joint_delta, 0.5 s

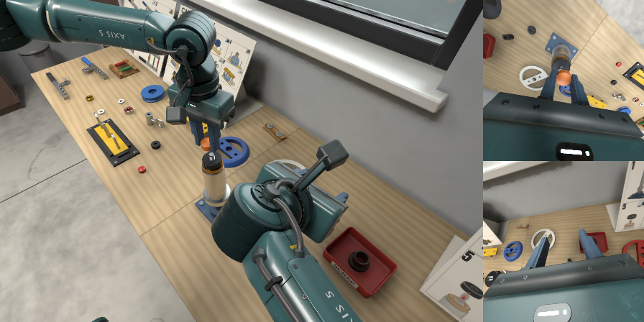R joints 71 59 -83 127 22 -74 -98, 522 -230 292, 82 -7 -57, -10 -100 -2, 58. L joints 94 11 -98 74 -84 85 -109, 509 10 263, -1 1 -100, -13 99 1, 26. Torso joints 483. Base. Camera 242 -299 654, 51 42 -75, 61 -79 -3

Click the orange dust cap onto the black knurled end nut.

R500501500500500501500500 L487490494490490486501491
